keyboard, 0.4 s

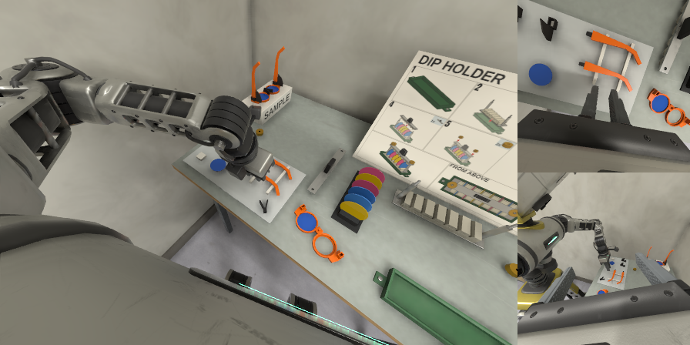R 309 54 120, -92 21 32, 27 -23 93, 110. L -11 382 270, 17 96 23, 84 -2 -54, 21. Base. Head 19 54. Camera 461, 0 81 58, 100 0 0

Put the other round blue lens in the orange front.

L> a74 r2 w51 i1 e9
